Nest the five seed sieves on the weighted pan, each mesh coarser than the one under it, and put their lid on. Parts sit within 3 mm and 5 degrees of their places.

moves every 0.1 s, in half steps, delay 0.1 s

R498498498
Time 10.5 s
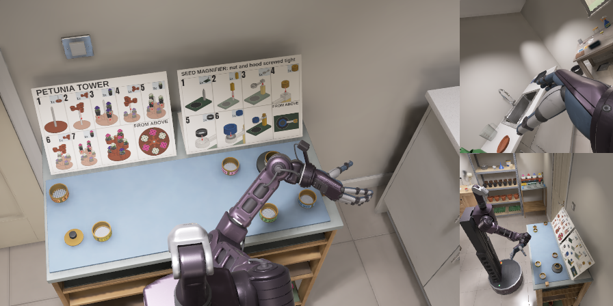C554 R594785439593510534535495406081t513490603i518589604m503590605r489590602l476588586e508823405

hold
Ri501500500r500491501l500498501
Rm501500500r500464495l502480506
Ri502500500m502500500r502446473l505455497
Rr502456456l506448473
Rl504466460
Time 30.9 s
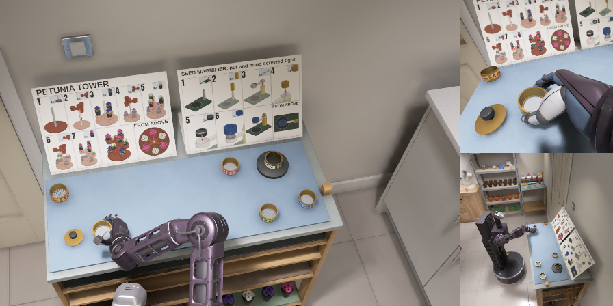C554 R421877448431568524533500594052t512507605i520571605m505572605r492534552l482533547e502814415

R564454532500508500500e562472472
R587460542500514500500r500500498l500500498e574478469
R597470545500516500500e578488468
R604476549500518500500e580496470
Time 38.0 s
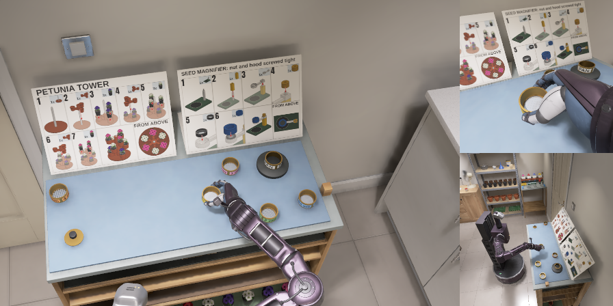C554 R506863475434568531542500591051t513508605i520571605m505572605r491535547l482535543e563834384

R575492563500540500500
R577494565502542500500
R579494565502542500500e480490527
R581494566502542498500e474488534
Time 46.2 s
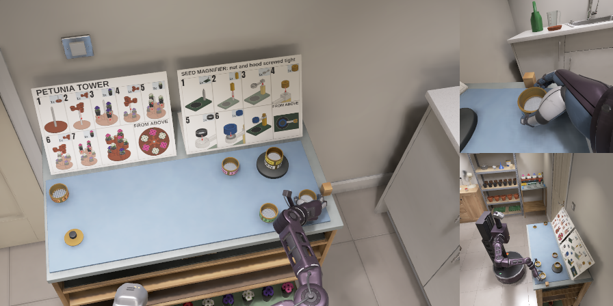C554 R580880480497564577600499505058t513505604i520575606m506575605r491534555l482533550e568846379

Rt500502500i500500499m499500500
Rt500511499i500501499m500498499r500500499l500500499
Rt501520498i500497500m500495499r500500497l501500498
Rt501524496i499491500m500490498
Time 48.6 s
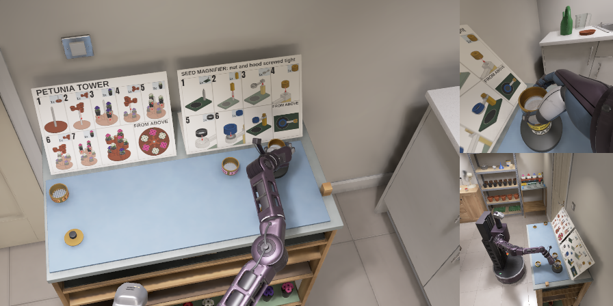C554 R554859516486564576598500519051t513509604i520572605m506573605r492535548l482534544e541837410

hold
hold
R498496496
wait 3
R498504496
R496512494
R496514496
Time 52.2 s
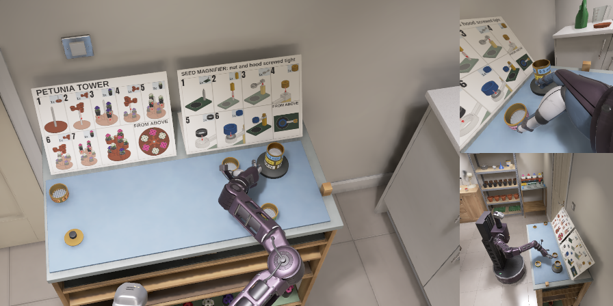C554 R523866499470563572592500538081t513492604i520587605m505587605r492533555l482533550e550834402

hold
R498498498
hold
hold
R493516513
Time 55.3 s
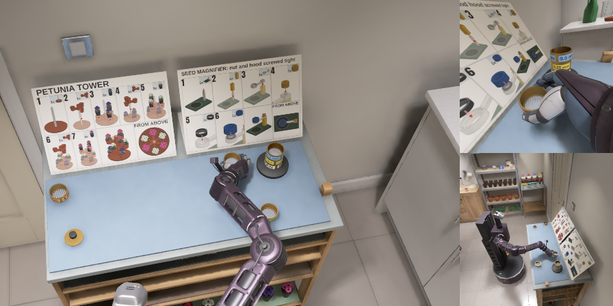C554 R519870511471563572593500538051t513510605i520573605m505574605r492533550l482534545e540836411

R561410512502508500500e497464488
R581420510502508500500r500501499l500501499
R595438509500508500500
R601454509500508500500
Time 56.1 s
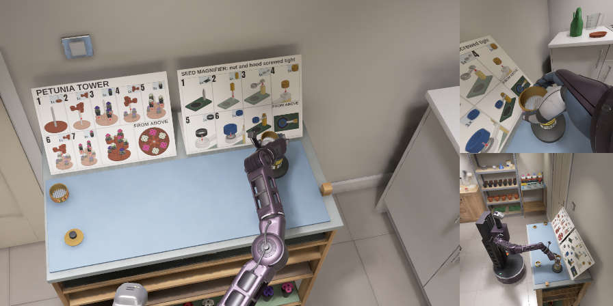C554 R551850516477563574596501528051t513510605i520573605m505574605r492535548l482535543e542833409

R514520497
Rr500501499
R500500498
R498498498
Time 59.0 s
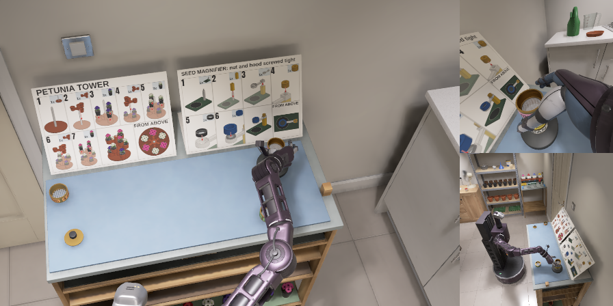C554 R554853510478563575596500528081t513491604i520587605m506588605r492535551l482534546e549834403

R504502410496492500500t500501500r500498503
R499518400496490498500l501499502
R497526394496488498500r500500502
R494530390496486498500e560530406
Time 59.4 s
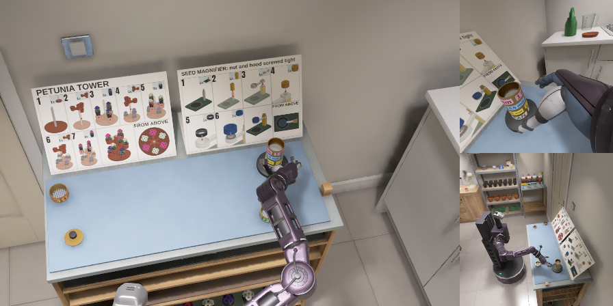C554 R555857488474565572594500535081t513492604i520587605m506588605r492533554l482533550e562836387

R494530388494486498500r500501501
R492530390494488498500r500501501
R493526398494490500500
R494522410496490500500
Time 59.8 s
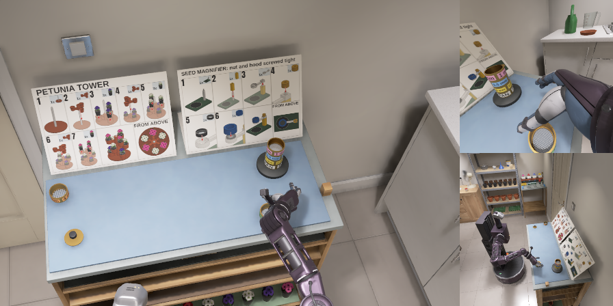C554 R554862469470567568591500541081t513492604i520587605m506588605r492534555l482533550e572845368

R495518424
R494514444498496498500
R493512462
R495508480498498500500
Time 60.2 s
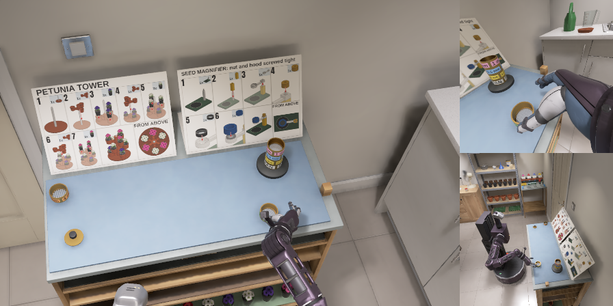C554 R553865456468568566590500544081t513492604i520587605m506588605r492534555l482533550e574852358

hold
hold
hold
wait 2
R498500502
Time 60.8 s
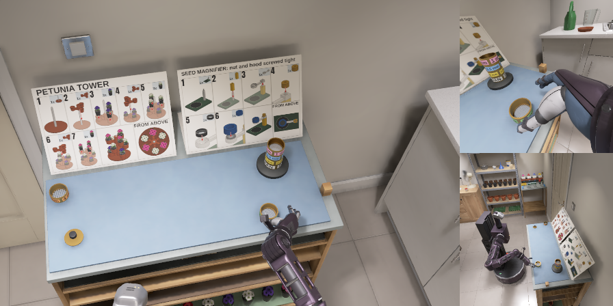C554 R553865456467568566590501544081t513492604i520587605m506588605r492534555l482533550e574853357

hold
R498500502
hold
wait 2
R495510508
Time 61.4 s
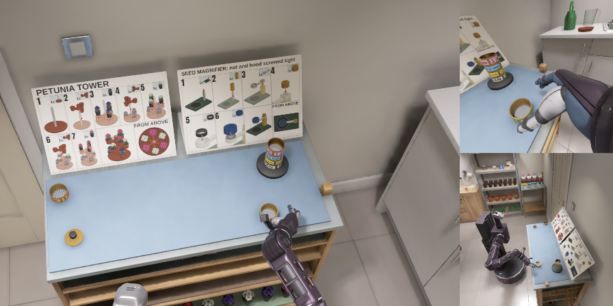C554 R553866457467568566590501544081t513492604i520587605m506588605r492534555l482533550e574853358

R491524517
R486538527
R484544531
R484544531
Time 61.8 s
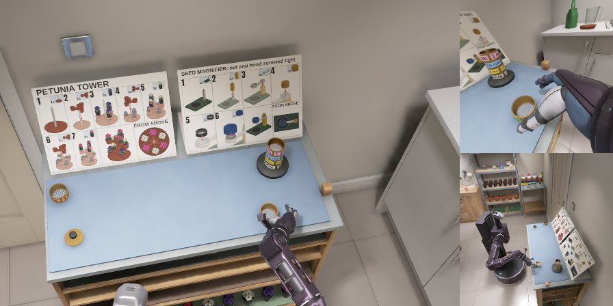C554 R551872461467568566590500544081t513492604i520587605m506588605r492534555l482533550e574851362

R486540529
R488532523
R489524517
R493512509
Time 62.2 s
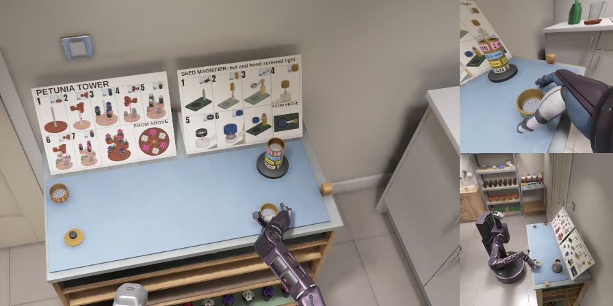C554 R548879466467568566590501544081t513492604i520587605m506588605r492534555l482533550e572850367

hold
hold
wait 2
Rt500507501i500495500m500494500
Rt500515501i500489500m500488500
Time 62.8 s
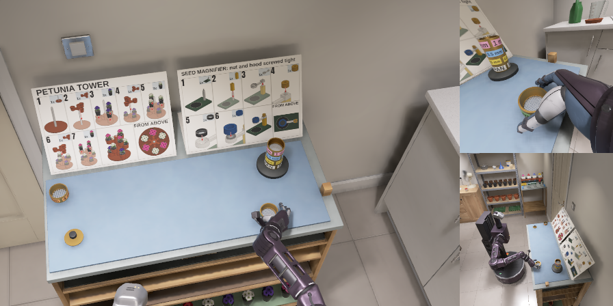C554 R548880467467568566590501544080t513493604i520585606m506586605r492534555l482533550e572850367

Ri500489500m500488500
Rt500511500i500490500m500488500
Rt500510500i500489500m500488500
Rt500506500i500498500m500498500
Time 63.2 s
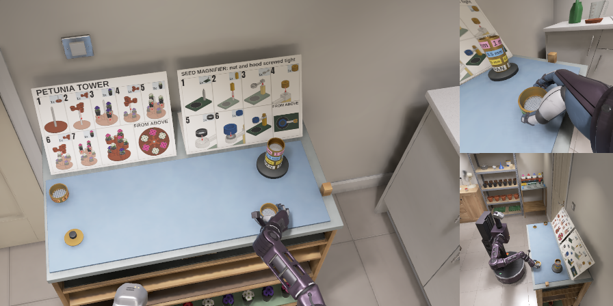C554 R548880467467568566590501544053t513506605i520572606m506572606r492534555l482533550e572850367

Rt501514499i499497500m500496499r500500498l500501498
Rt501523497i499494500m500493499l500500498
R498496500t501522497i499491500m499490499r500500497l501500498
R500482502t501522496i499489499m499488498l501500498
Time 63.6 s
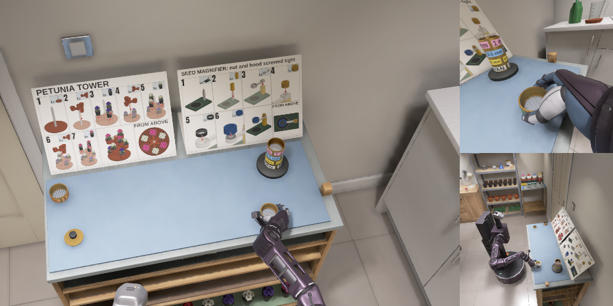C554 R548879467467568566590501544051t513509605i520573606m505573606r492534553l482533548e572850367

R500464504i499488499r500500498e496484504
R499444514500502500500r500500498l500500498
R500428526500504500500r500500498l500500498
R501420548500508500500
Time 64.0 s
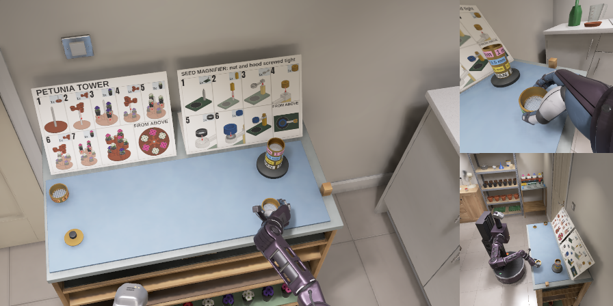C554 R549870469468568566590501543051t513509604i520572605m505573605r492533551l482533546e571845370

R505416566500510498500r500500498l500500498
R506418580500510498500
R506422588502512500500e449440576
R507430594502512500500r500501499l500501499
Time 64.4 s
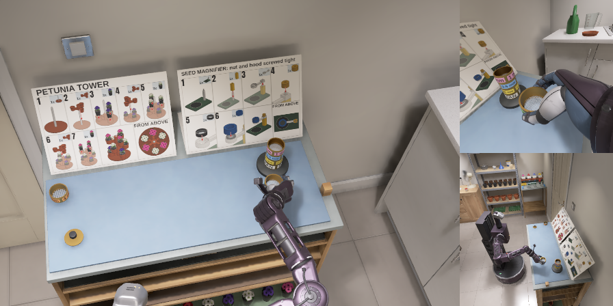C554 R551852487473568568593501536051t513509604i520572605m505573605r492533549l482533544e564835383

R509434600502512498500
R509448600500510498500
R509462600502510500500
R508482590502508500500t501522497r499501499l500501499
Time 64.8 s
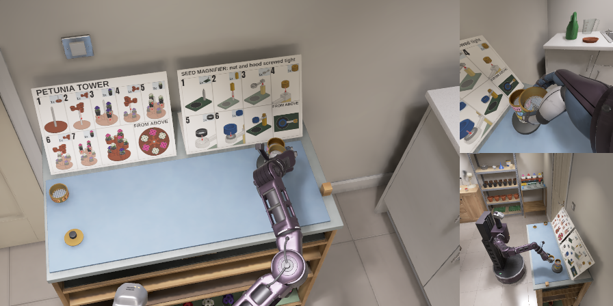C554 R553843504477568569595501530051t513509604i520572605m505573605r492534548l482534543e548828401

R507500574502506500500
R505516548
R504524524502504498500
R503518508
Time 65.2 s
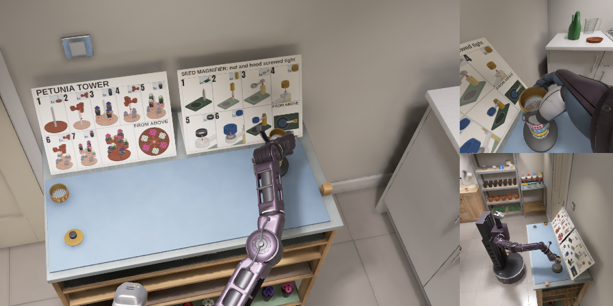C554 R554846516479568570596501528051t512508604i520572605m505573605r491535547l482535543e537831411

hold
hold
hold
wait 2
R500498496
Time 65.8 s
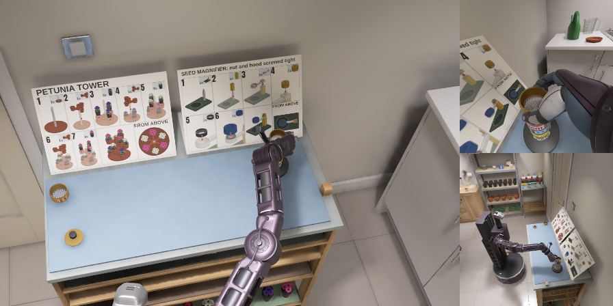C554 R554847516480568571596500527051t512508605i520572605m505573605r491535547l482535543e536832412

hold
R498496496
R498496496
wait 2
R496504496
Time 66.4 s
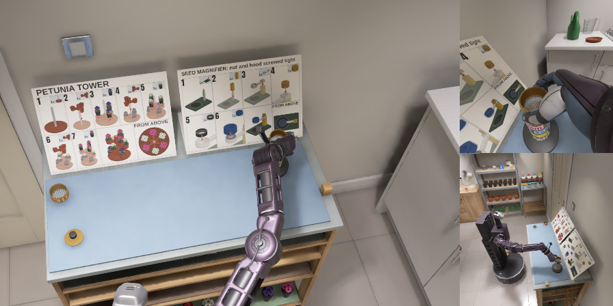C554 R554846516480568571596500527051t512508605i520572605m505573605r491535547l482535543e537832411

R494510494
R494512494
R496510496
R498508498
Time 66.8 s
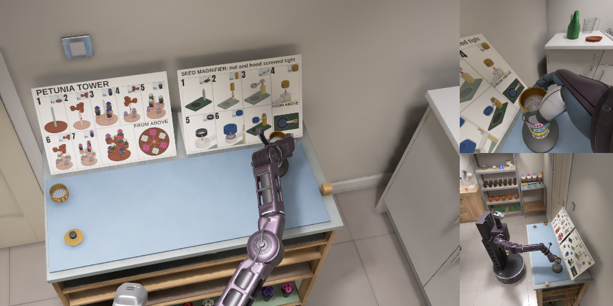C554 R554849515480568571596500527051t512508605i520572605m505573605r491535547l482535543e539832411

R498508498
R498506498
R498506498
hold
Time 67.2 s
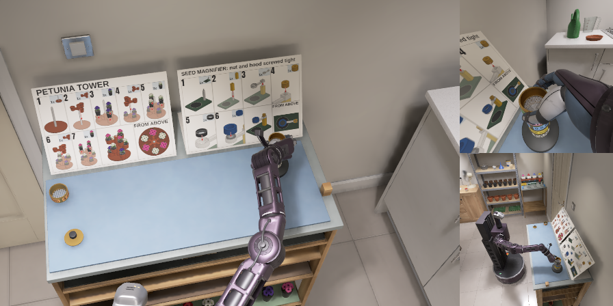C554 R554851515480568571596500527051t512508605i520571605m505573605r491535547l482535543e539833411

hold
Rt500517498i499492500m501492499r500501499
R498498498t500506500i500497500m500497500r500501500
Rt500499500i500501500m500501500r500499500
R498494498t500497500i500503500m499503500r500499500
R500486494t500496500i500505500m500505500
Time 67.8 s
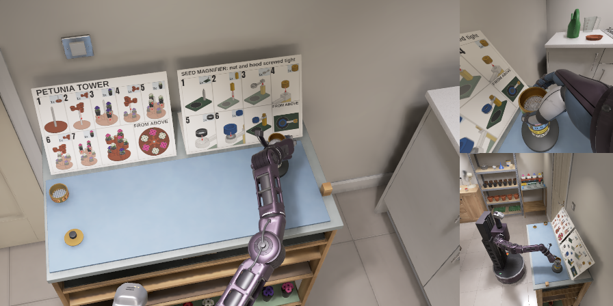C554 R554851515480568571596500527055t513506605i520573605m505574605r491535547l482535542e539833411

R501474486t500483499i500517499m500517500r500500503l501498502
R494458476t500485499i500513500m500512500r500499503l500498505
R480446471t500490499r500499506l500499504
R448450470l500500502
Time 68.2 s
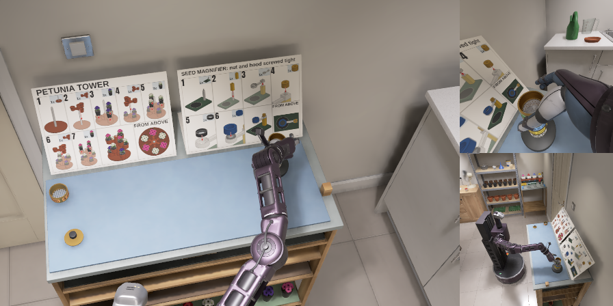C554 R552842511480568571596500527081t513491604i520587605m505587605r491534552l482533547e541829408

R418464468500498500500l500500503
R394482469500494500500r500500502l500500502e501468482
R388494472500488500500r500500502
R384504474500482502500l501500501
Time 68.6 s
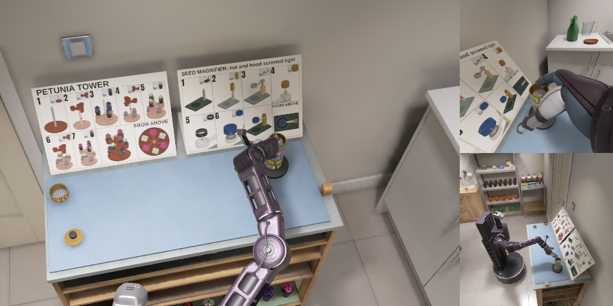C554 R534839506478568570595500530081t513491604i520587605m505587605r491534554l481533549e541823404

R384508476500476502500l501500501
R384512476500474502500
R382514476500472502500l500500501
R384518478502470502500
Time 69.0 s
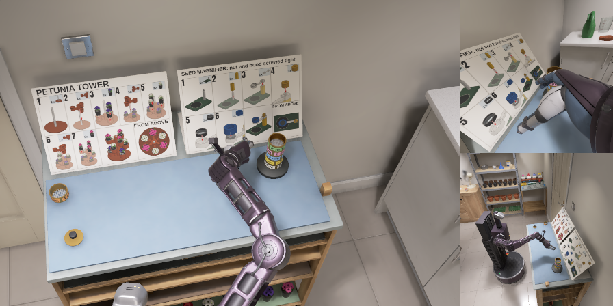C554 R511841502465567566589501546081t513491604i520587605m505587605r492534555l482533550e540822404

R386520478502468502500e487498509
R386520478500468504500e483498511
R386520478500466504500e479500514
R384522478502464502500
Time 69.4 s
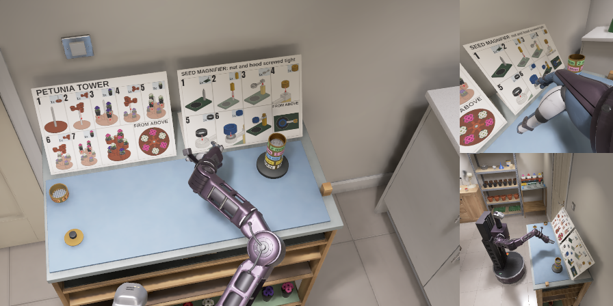C554 R488846497451565557577502564081t513491604i520587605m505587605r492534555l482533550e536821407

R384522478502464502500
R384522478502464502500
R386522480502466502500
R386524480502464504500
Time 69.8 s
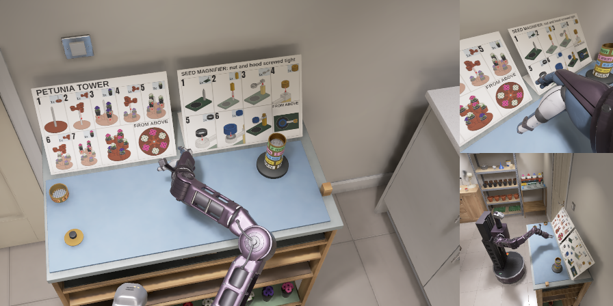C554 R465850493438564545559501581081t513491604i520587605m505587605r492534555l482533550e530823412

R384524480502464504500e456510527
R384526480502466504500
R384524478502468502500
R386526480500468502500
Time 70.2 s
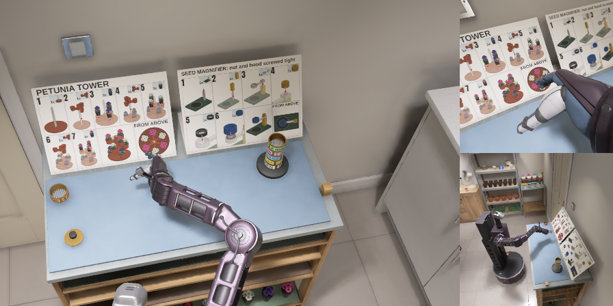C554 R439856488427562528536501593081t513491604i520587605m505587605r492534555l482533550e521826417

R386526480502468502500
R384526480502470502500
R384526478502472502500e425516519
R386524478502476502500e421518516
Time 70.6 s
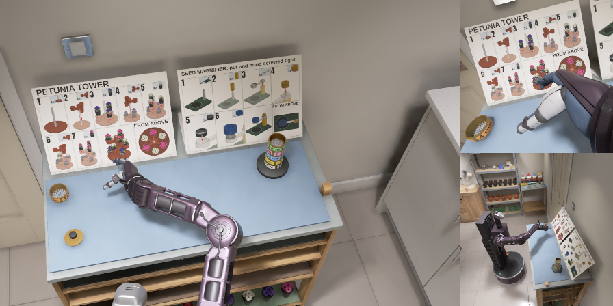C554 R416862484422561512516501599081t513491604i520587605m505587605r492534555l482533550e507830422

R390524480502480502500e421522512
R400522481500484502500
R417518484500488502500
R437514486e448524504
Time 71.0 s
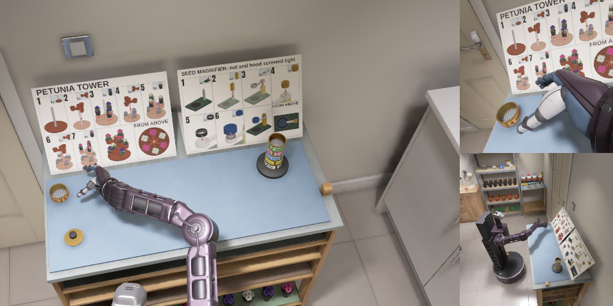C554 R399865481421561505507501600081t513491604i520587605m505587605r492534555l482533550e492835424

R453510491e462526503
R476506496e480522503
hold
hold
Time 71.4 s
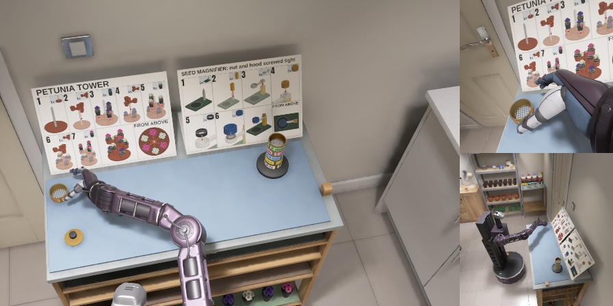C554 R393867480420560504506501600081t513491604i520587605m505587605r492534555l482533550e487839424

hold
R500498498
R492506499
R478522498e480528503
R462540499e464552505
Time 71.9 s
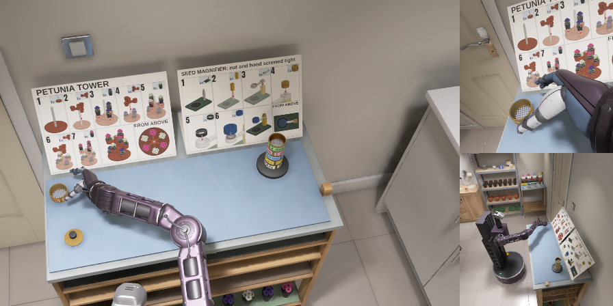C554 R391869480420560504506500600081t513491604i520587605m505587605r492534555l482533550e485840425

R452550501e454566501
R452548501e452560495
R462540501e456552495
R474526498e472534494
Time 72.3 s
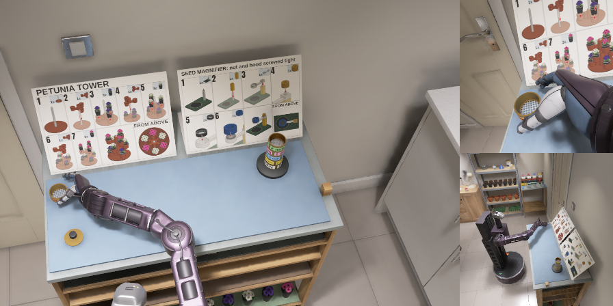C554 R383877481420560504506501600081t513491604i520587605m505587605r492534555l482533550e476852424

Re488516497
hold
hold
hold
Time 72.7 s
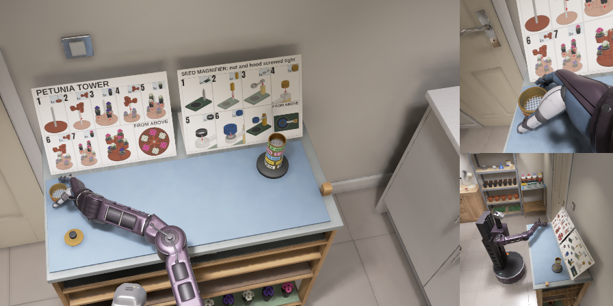C554 R381880481420560504506500600081t513491604i520587605m505587605r492534555l482533550e475854424

hold
R500500498
hold
R500502500
hold
R500500498
hold
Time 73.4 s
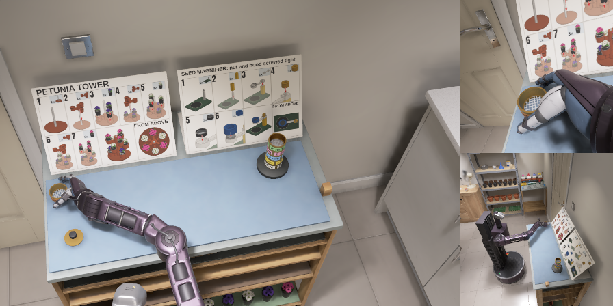C554 R381880481420560504506500600081t513491604i520587605m505587605r492534555l482533550e475854424

hold
Rt500508501i500494501m501494500
Rt500515501i500486501m501488500
Ri500487500m500488500
Rt500510500i500490500m500488500
Rt500509500i500490500m500488500
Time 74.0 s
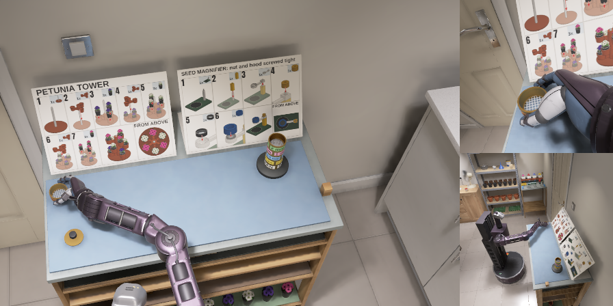C554 R381880481420560504506500600058t513505605i520574606m505576605r492534555l482533550e475854424

Rt500505500i500498500m500497500
R500498498t501514499i499496500m500496499r500501498l501500498
Rt501523497i499493499m500493498r500500497
R500496498t501523497i499491499m500491498
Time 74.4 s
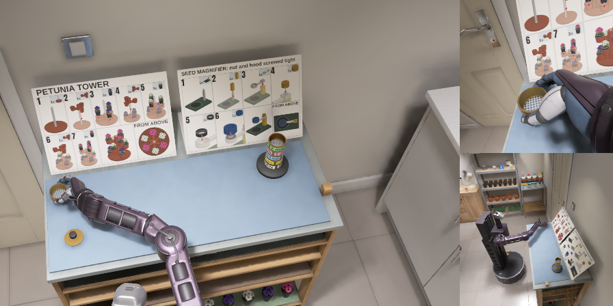C554 R381880481420560504506500600052t513507605i520572606m505573605r492534554l482533549e475854424

R506484500i499489499m500488498r500500498l501500498
R514468501i499488499r500500498
R536456505500502500500r500500498l500500498
R557454508500506500500r500500498l500500498
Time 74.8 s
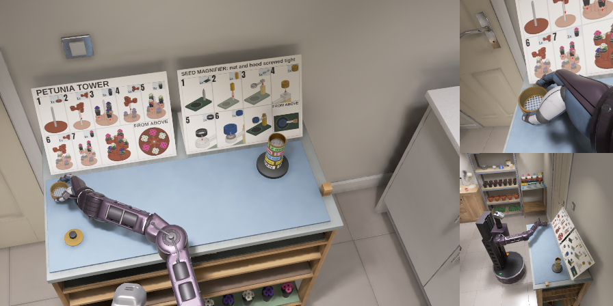C554 R383876481420560504506500600051t512508605i520571605m506573605r492534552l483533547e478851425

R581458512500512500500
R595460515500516500500t502522496r500500498l500500498
R607462516500518500500
R610466518500520500500
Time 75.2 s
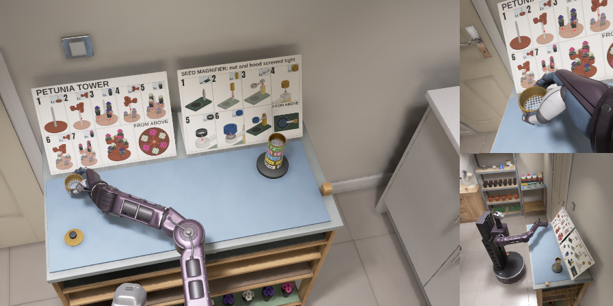C554 R402867485421560513516500599051t512508604i520571605m506573605r492533549l482533544e494846426

R610470518500522498500t502522497m499488498r500501499l500501499
R610470518500524498500
R607470516500526500500
R610470518500526500500
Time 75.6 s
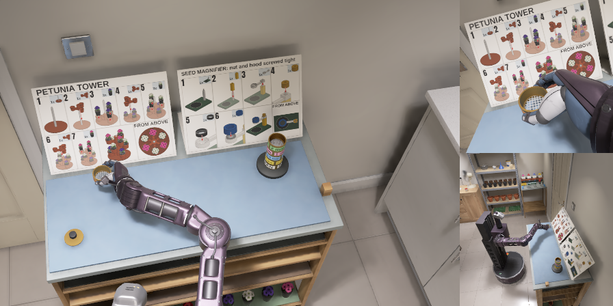C554 R425861489424560526532500595051t513508604i520571605m505572605r492534548l482534544e510843425

R610470518500526500500r500501499l500501499
R610472518500528498500
R608472518500530500500
R606472519500530500500
